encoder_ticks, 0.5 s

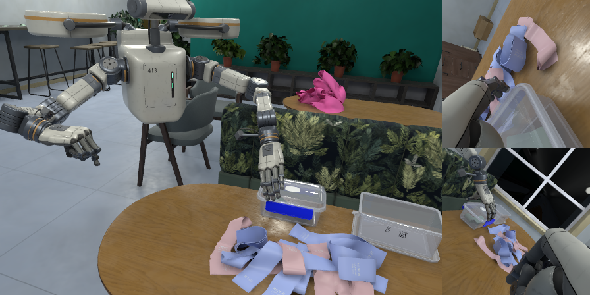R joints 44 51 -13 63 111 -84 -69, 510 -293 202, 23 45 -86, 41 76 50, 0, tips 21 44 80, 17 47 124, 6 44 75, -10 40 66, -22 39 60. L joints 75 39 -84 67 68 -41 -17, 627 211 81, 26 29 -92, -72 69 1, 96, tips 15 29 113, 21 -122 114, 4 -123 115, -12 -123 111, -29 -119 90. Torso joints 367. Camera 1313 -322 566, -83 41 -39, 43 90 4
2546,2632,1901,2770,3314,1093,1268,0,21,44,80,17,47,124,6,44,75,-10,40,66,-22,39,60,2896,2493,1090,2810,2827,1581,1852,96,15,29,113,21,-122,114,4,-123,115,-12,-123,111,-29,-119,90,367

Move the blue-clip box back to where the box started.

2546,2632,1901,2770,3314,1093,1268,0,21,44,80,17,48,125,6,44,75,-10,40,66,-22,39,60,2900,2486,1092,2803,2831,1576,1848,96,15,23,117,21,-113,120,4,-115,121,-12,-113,118,-28,-111,98,367
